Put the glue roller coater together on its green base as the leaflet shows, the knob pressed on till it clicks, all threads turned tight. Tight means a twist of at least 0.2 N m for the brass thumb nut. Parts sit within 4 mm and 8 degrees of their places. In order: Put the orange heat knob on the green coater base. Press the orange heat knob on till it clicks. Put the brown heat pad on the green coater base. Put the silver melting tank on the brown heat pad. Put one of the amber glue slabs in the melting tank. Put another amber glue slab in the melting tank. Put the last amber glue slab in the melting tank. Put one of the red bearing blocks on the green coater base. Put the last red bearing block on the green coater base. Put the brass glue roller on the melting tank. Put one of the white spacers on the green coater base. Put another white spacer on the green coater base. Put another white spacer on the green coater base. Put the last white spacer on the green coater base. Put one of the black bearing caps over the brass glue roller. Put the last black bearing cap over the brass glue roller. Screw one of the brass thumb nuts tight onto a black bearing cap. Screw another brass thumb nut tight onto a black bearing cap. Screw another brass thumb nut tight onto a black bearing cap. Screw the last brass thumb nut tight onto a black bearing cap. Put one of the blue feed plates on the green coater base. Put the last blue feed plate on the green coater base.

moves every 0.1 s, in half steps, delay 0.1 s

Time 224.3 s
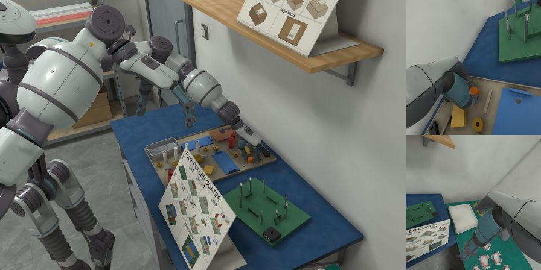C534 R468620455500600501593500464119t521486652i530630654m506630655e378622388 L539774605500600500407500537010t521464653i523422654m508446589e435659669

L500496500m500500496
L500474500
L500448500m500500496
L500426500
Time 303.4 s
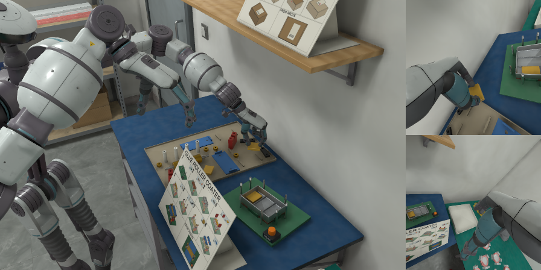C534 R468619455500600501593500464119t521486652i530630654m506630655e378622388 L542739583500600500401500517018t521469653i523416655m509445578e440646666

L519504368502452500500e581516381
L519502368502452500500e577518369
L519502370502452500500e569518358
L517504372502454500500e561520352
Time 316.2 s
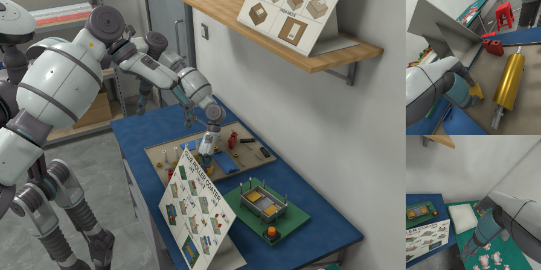C534 R468620455500600501593500464119t521486652i530630654m506630655e378622388 L487772589500600500527500596017t521468653i523415655m508446588e429656675

Lm500500496
hold
Lm500500496
L500502502
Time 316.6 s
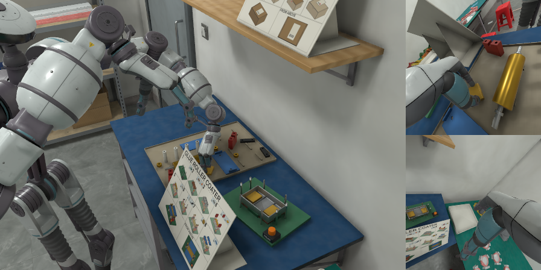C534 R468620455500600501593500464119t521486652i530630654m506630655e378622388 L487772589500600500527500596017t521468653i523415655m509446583e429656675

L500496502m500499497
L500474502
L502448500
L500426500
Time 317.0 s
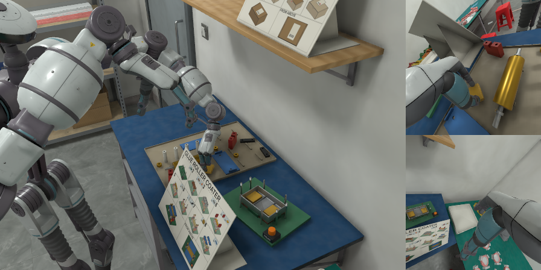C534 R468620455500600501593500464119t521486652i530630654m506630655e378622388 L487768589500600500527500596018t521468653i523416655m509445580e428655676

L498414500502500500500
L504408492502498500500
L514408484500494500500e492470510
L528424468500476502500
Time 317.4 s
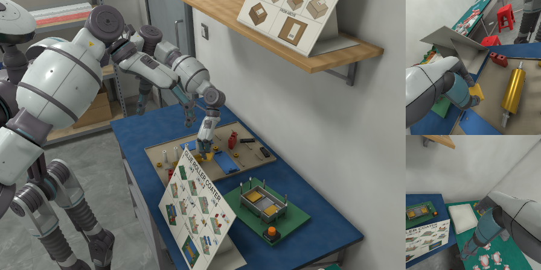C534 R468619455500600501593500464119t521486652i530630654m506630655e378622388 L488749588501600500525499597018t521468653i523416655m509445580e424649681

L542448450500454502500
L548474440500442500500
L550490440498438500500
L546498444498440498500
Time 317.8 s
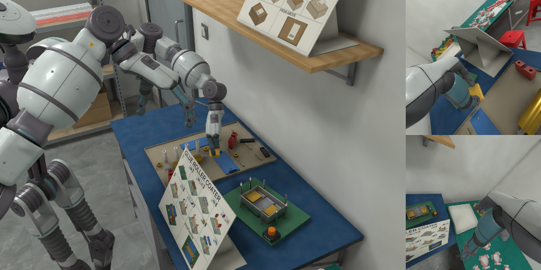C534 R468620455500600501593500464119t521486652i530630654m506630655e378622388 L497739578500600501491499600018t521468653i523416655m509445580e425646680

L542500450500446498500
L538500454500448498500
L534502456498450498500
L534502456498450496500
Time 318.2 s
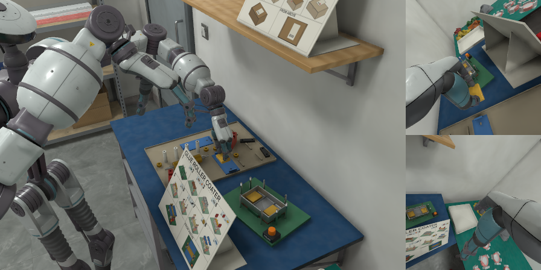C534 R468620455500600501593500464119t521486652i530630654m506630655e378622388 L506739568499600501452498588018t521468653i523416655m509445580e430646676

L536502454500448498500e524528474
L538502454500444498500e528540466
L540504454500440498500
L542502450500438496500
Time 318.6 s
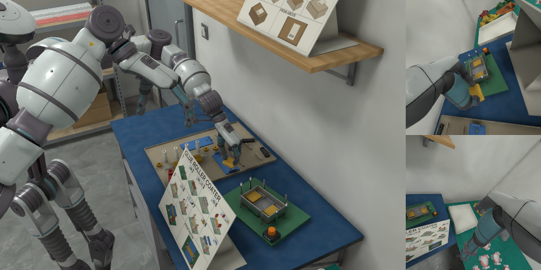C534 R468620455500600501593500464119t521486652i530630654m506630655e378622388 L514739558499600501421499562018t521468653i523416655m509445580e436651670

L542502448502438496500
L544502448502438498500
L544504448502438498500e557528414
L544504446502436498500e559526404
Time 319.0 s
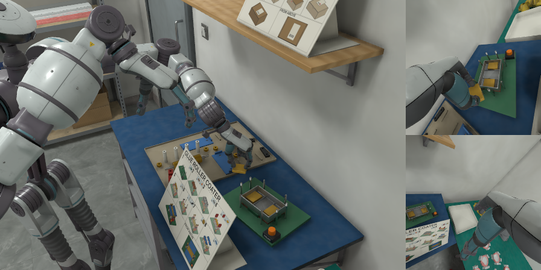C534 R468620455500600501593500464119t521486652i530630654m506630655e378622388 L524739547499600500402499520018t521468653i523416655m509445580e446658656

L546502444502436498500e557526392
L548504442502438498500e553528384
L550502438504438500500e549526374
L550508438504438500500e545526364
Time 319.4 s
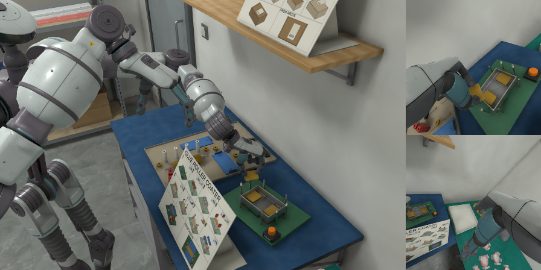C534 R468619455500600501593500464119t521486652i530630654m506630655e378622388 L534739535500600500404500473018t521468653i523416655m509445580e458663635

L546512442502446500500e533522374
L538520452502458500500
L524528470504474498500
L510530486502488498500
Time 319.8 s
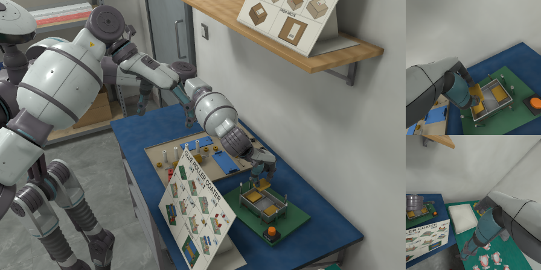C534 R468620455500600501593500464119t521486652i530630654m506630655e378622388 L544742524500600500420500440018t521468653i523416655m509445580e465667610

L502522498
hold
hold
hold
